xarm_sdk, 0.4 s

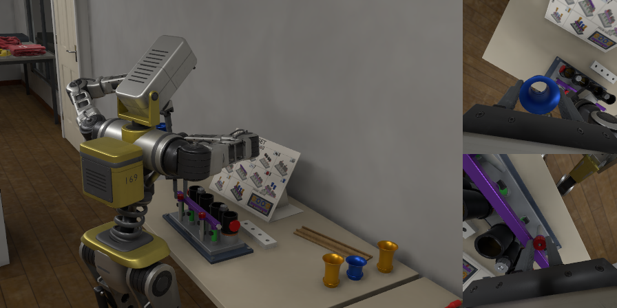R 319 103 137, 0 -1 -100, -78 62 0, 23. L 383 260 351, 18 -1 -98, -2 -100 0, 65. Base. Camera -974 -1186 931, 73 60 -33, 64 -77 2
right.set_servo_cartesian([319.0, 103.0, 137.5, -179.9, -0.4, -128.5])
right.set_gripper_position(180)
left.set_servo_cartesian([382.8, 260.2, 351.1, 179.9, -10.2, -1.2])
left.set_gripper_position(504)
base.move(0.0, 0.0, 0.0)

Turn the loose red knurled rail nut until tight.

right.set_servo_cartesian([318.3, 103.8, 137.4, -179.4, -0.5, -181.8])
right.set_gripper_position(2)
left.set_servo_cartesian([382.6, 260.2, 351.3, 179.9, -10.2, -1.2])
left.set_gripper_position(429)
base.move(-0.1, 0.0, 0.0)
